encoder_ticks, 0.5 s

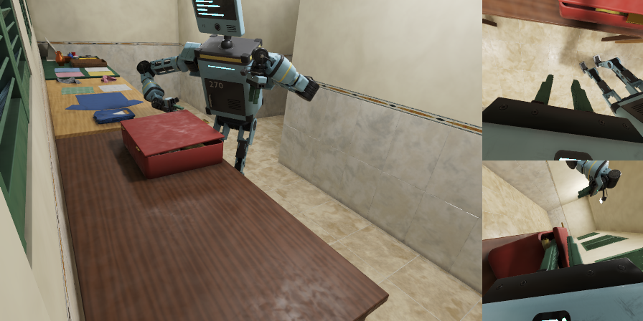R joints 65 76 -91 124 22 34 -57, 336 -156 142, 26 97 4, 9 -6 99, 18. L joints 96 60 -48 119 97 -115 17, 408 306 295, 5 -5 -100, -65 -76 1, 36. Torso joints 457. Base. Camera 1702 766 654, -83 -32 -45, -39 92 6
2792,2909,1017,3463,2301,2438,1395,18,3138,2727,1506,3399,3154,735,2247,36,457,0,0,2048

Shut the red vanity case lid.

2788,2909,1017,3459,2293,2437,1384,18,3138,2727,1506,3399,3154,736,2247,36,457,0,0,2048
